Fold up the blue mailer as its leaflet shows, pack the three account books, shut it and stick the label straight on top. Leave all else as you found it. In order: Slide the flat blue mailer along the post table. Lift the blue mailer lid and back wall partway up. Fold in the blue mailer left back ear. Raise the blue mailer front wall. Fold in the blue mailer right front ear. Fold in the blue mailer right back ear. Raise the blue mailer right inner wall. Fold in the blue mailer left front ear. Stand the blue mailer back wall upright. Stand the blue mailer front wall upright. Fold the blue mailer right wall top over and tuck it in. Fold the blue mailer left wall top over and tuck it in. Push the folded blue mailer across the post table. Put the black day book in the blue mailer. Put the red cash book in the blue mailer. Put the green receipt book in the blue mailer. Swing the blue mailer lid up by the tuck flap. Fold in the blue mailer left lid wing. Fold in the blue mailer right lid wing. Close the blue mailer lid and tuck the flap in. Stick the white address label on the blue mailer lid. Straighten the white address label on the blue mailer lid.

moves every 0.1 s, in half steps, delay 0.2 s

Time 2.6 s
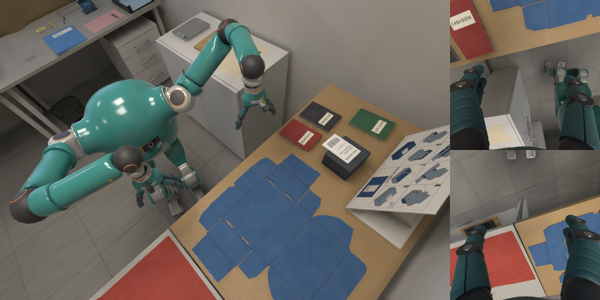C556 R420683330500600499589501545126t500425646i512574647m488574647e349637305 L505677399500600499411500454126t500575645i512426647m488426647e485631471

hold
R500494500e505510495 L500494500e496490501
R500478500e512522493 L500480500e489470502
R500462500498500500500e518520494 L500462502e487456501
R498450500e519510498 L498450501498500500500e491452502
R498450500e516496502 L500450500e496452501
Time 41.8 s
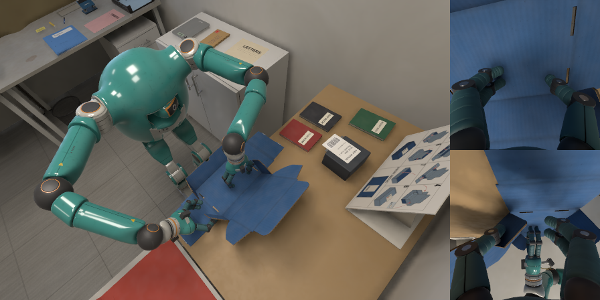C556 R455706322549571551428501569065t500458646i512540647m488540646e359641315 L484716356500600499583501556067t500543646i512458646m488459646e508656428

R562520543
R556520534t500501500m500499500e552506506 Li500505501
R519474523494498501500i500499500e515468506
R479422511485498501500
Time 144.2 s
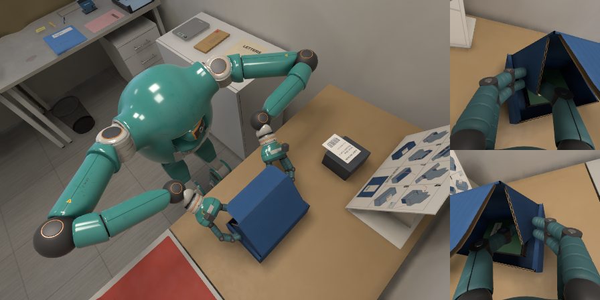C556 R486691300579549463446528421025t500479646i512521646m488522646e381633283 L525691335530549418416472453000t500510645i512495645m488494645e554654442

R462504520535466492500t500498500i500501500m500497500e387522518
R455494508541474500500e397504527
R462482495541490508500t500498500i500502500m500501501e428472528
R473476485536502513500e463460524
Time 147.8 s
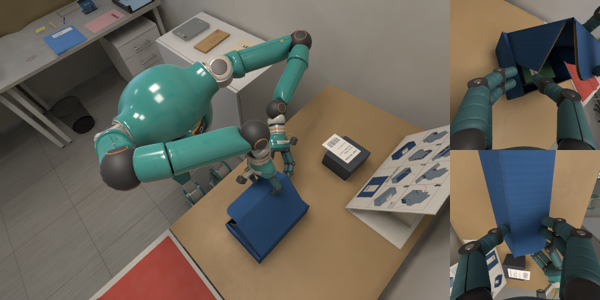C556 R508672328509599490432514572053t500464646i512534647m488534647e431605311 L524694346496552415421446471025t500521646i512479646m488477646e550645464

L526502512509498521500t500502500m500501500
L526502512507498520500i500499501
Ri500500501 L526502512508500518500
Rt500500501 L529504507510500519500m500499500
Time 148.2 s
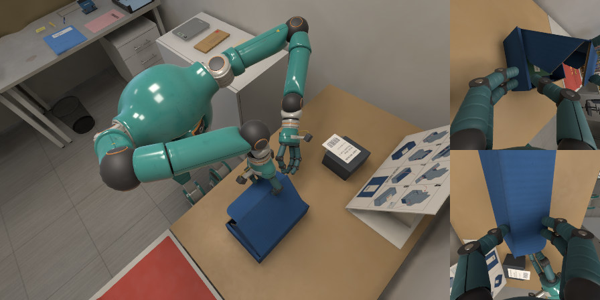C556 R508672328509599490432514572054t500464645i512535646m488534647e431605311 L530694350486556419432434467020t500518645i512482646m488481646e548636469

L547510484512500526500t500496499i500503499m500503499
Ri500499500 L562518457511502531500t500497500i500503499m500504500e526550451
L565524425509502533500t500497499i500504499m500503500e531562421
L562530406507502530500t500492497i500507498m500506498e527564393
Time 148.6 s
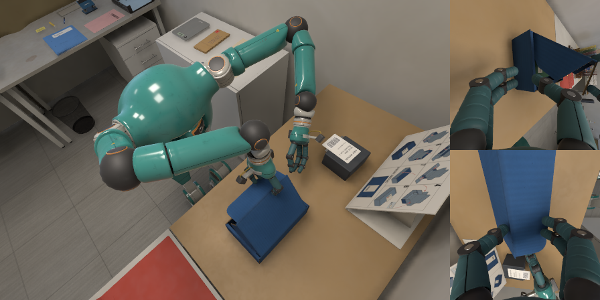C556 R508672328510599490432514572054t500464646i512535647m488534647e431605311 L538695351477559423444427461021t500519645i512481647m488481646e548638468

L557528398506502526500t500500501i500500501m500500501e518560383
L554524402505500524500t500495499i500503499m500504499
L533528405506502520500t500503502i500498501m500498501
L504528406505508515500t500496499i500504499m500504499
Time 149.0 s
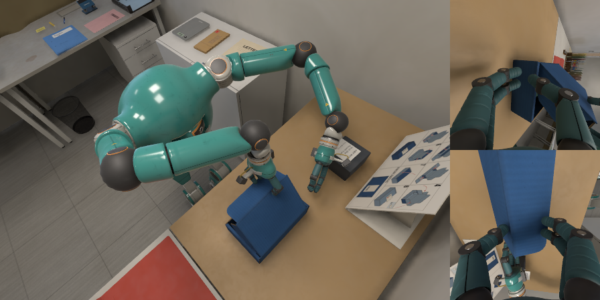C556 R508672328510599490432514572054t500464646i512535647m488534647e431605311 L551701332461556427461418458010t500513643i512487645m488486645e554652446

L469524414502514509500t500502501i500499501m500500501
L439522428501518502500t500498500i500501500m500501500
Rt500501500 L439516461500514500500t500502501i500499501m500499501
Rt500501499m500500499 L456508496t500498500i500502500m500502500
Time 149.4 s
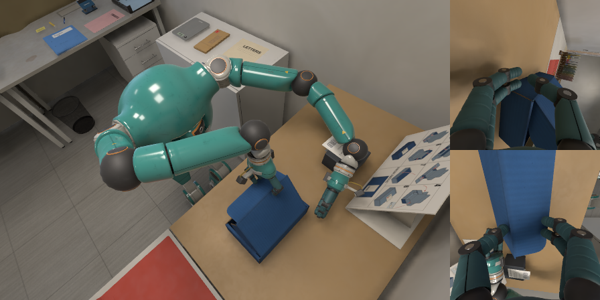C556 R508672328509599490432514572054t500464646i512535647m488534647e431605311 L551707312449553432469415457008t500513644i512487646m488487646e550662420

L479502509t500501501i500500501m500500501
Rt500501499
Li500499500
Ri500499500m500500501 Lt500501500
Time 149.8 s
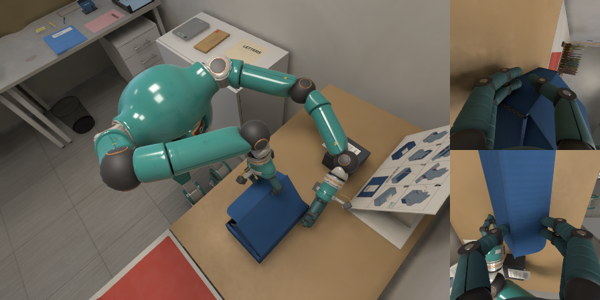C556 R508672328509599490432514572054t500464645i512535647m488534646e431605311 L541709308445553435466415460008t500513645i512487646m488487646e549663416

Rt500501500
Lm500501499
R500502500
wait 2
R493518504493500494500t500501501
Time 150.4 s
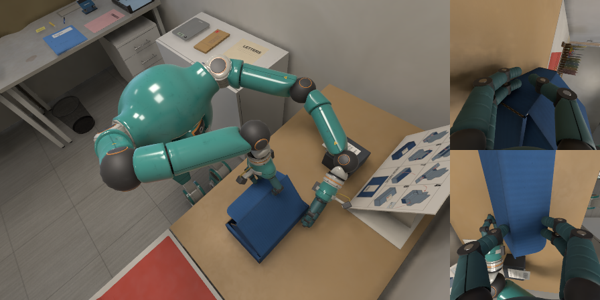C556 R508672328509599490432514572053t500464645i512535647m488534647e431605311 L540709308445553435466415460010t500514645i512487646m488487646e549663416

R486534509488502489500e485484501
R486542509487502487500
R491542504487500487500t500502500m500500499 Lm500499500
R499542498488500491500
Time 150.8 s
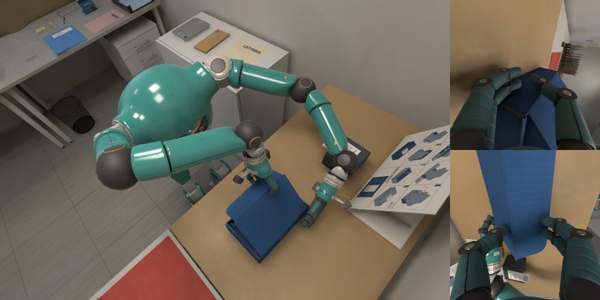C556 R506676329515598484434522572054t500464646i512535647m488535647e429603311 L540709308445553435466415460010t500514645i512487646m488487646e549663416

R509538490491500494500
R517534481495500495500 Lm500500501
R522526476497500495500m500499500
R517516481t500501500i500496500
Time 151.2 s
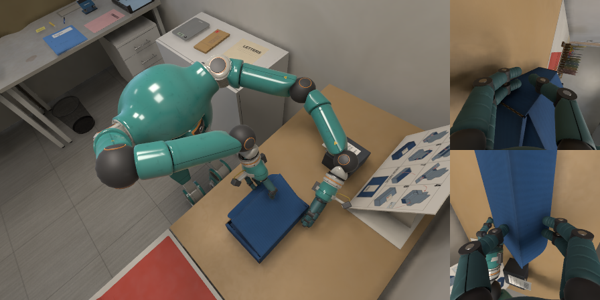C556 R507684328522595477435532569054t500465646i512536647m488536646e430603311 L540709308445553435466415460011t500514645i512487646m488486646e549663416

Rm500498501
hold
Ri500497500
R502506499497500497500t500499500m500498500
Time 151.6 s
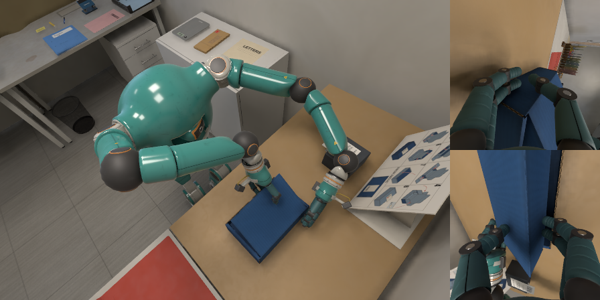C556 R509687326523594476436533569053t500465646i512535647m488536647e431605311 L540709308445553435466415460011t500514645i512487646m488486647e549663416

R497520503484500488500 Lm500501499
R492534508476500480500t500497500i500499500m500499500
R489532512490500489500m500501500
R489522510510500509500t500495500i500502500m500503500
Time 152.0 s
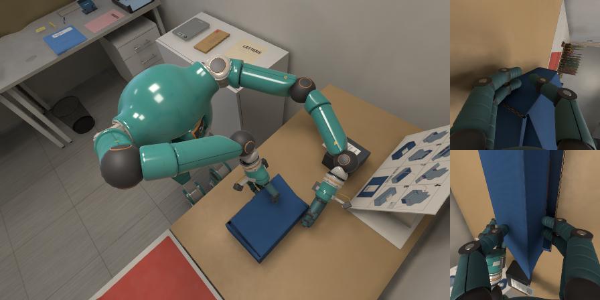C556 R509689326528591469438542566053t500464646i512535647m488535647e431604312 L540709308445553435466415460011t500514645i512487646m488487647e549663416

R492518508527500525500t500495500i500505500m500505500 L500502500
R492518508539500536500t500496500i500505500m500505500
R492526506539500536500t500496500i500505500
R495528505532498530500i500503500
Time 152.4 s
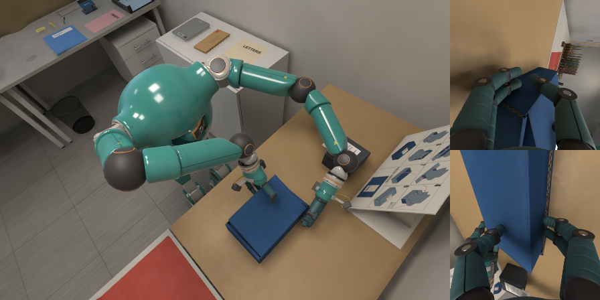C556 R506694329520596478435530570064t500458645i512538647m488539647e432606311 L540709308445553435466415460010t500514645i512487646m488487646e549663416

R497520503521498517500
R498510501509500506500
Lm500499500
Rt500501500
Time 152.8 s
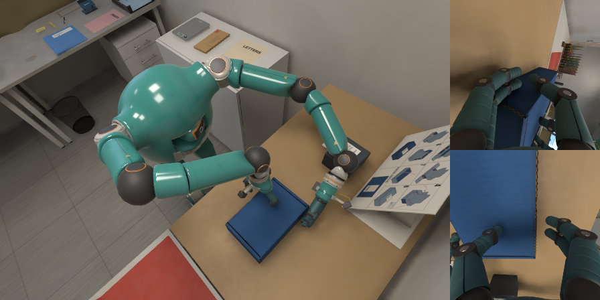C556 R505698330503600497432505573070t500454645i512542647m488542647e435616307 L540709308445553435466415460010t500514645i512487646m488487646e549663416

R500496498t500504500i500496500m500496500 L505496503500498500500
R498460493500494502500t500512500i500488500m500488500 L535480527500490500500m500499501
R495426485500484500500t500512500i500488500 L564460552500482498500t500503500i500498500m500497501e522462565
R488436466496462499500t500512500i500488500m500488500 L560448574508482492500
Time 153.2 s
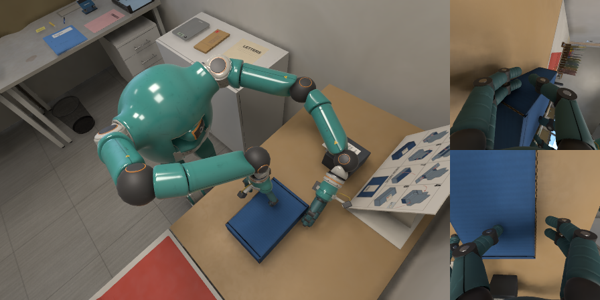C556 R504697330503600497431504573067t500456645i512540647m488540647e435616307 L542708309446553435467415459011t500514645i512487646m488487646e549663417

R480468444494444499500t500512500i500488500m500487500 L538448583518488486500t500504500i500496500m500496500
R477486433492436498500t500512500i500488500m500487500 L513450592525492481500t500505500i500494500m500495499
R477488433493434496500t500512500i500488500m500488500 L497450600530494476500i500496500
R478488435493434496500t500511500i500494500m500494500 L491450605531494474500t500507500i500493500m500493500
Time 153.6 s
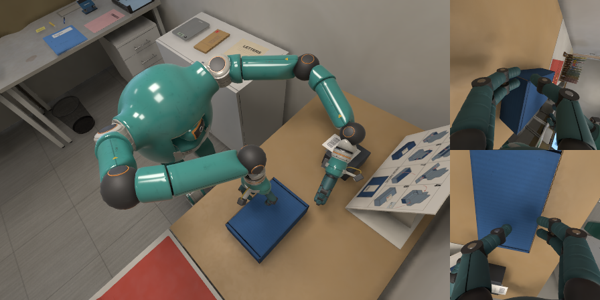C556 R501686321505600495412506547037t500471645i512525647m488525647e429613303 L553697325458562434465422448017t500518645i512484646m488483647e553652433

R478486435492434498500t500505500i500495500m500495500 L491454597530496476500
R478488435490434498500i500499500m500498500 L494472558520498486500
R477488433491432496500t500503499i500495499m500495499e454508477 L499490520
R477488433493432496500t500502500i500499500m500499500
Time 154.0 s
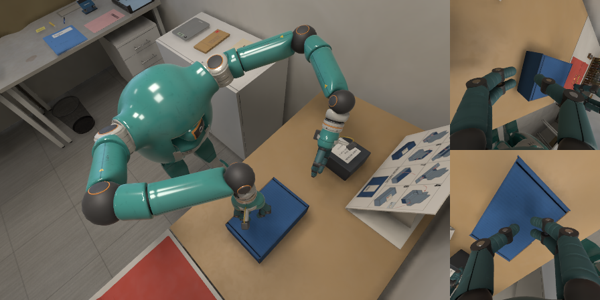C556 R497683307509599493400509499017t500482645i512516647m488516647e419616296 L552687347474581447456441432031t500525645i512477646m488477647e551635450

R479486433492434498500t500503499i500497499m500497499 L500500498
R479486433490434498500t500500501i500501500m500501500
R479490440492438498500
R486494462494460499500
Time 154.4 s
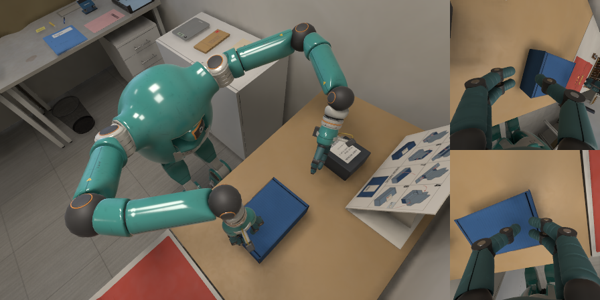C556 R492680292515599494413510451012t500484645i512514646m488513647e409618291 L552687348474582449456443431032t500526645i512476646m488476647e551634452

hold
R500498500
hold
R500500500
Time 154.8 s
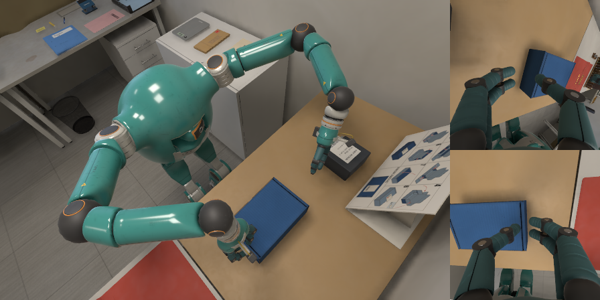C556 R490679285517598495428508431014t500484646i512515646m488514647e404621289 L552687348474582449455443431032t500526645i512476646m488476647e551634451

hold
B500500505
B500500519
B500500537
B500500551
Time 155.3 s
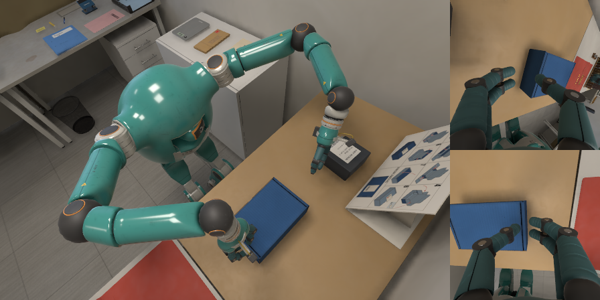C556 R490679286517598495428508431014t500484646i512515646m488514647e405621289 L552687348474582449456443431032t500526645i512476646m488476647e551634452

B500500558
B500500557
B500500548
B500500532
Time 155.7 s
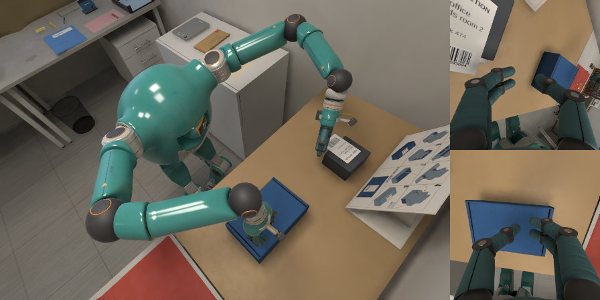C556 R508679298517598497438508422014t500484646i512515646m488514647e423621289 L561687368482582445466443426032t500526645i512476646m488476647e545634471

B500500514
hold
hold
hold
